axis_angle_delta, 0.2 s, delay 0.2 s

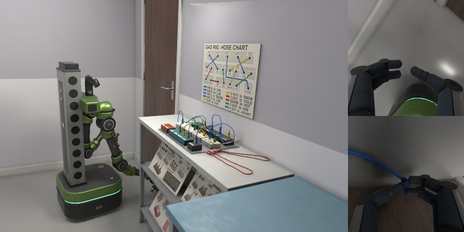R 599 -151 30, 38 50 -77, -43 84 33, 0, tips 0 -9 129, 12 12 132, -12 4 128. L 358 341 343, 11 33 -94, 48 -84 -24, 16, tips 0 17 130, 12 -16 131, -12 -16 130. Base. Camera -596 -2132 1334, 55 80 -24, 83 -55 3

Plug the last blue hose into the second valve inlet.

right position: -2.6 0.3 6.7; rotation: 0.29 -0.90 0.32 3.3; gripper: 0.0; thumb: 0.0 0.4 -0.2; index: 0.0 -0.8 -0.5; middle: 0.0 0.0 0.0
left position: 0.0 0.0 0.0; gripper: 1.6; thumb: 0.0 0.0 0.0; index: 0.0 0.1 0.0; middle: 0.0 0.1 0.0
base: 0.0 0.0 0.0
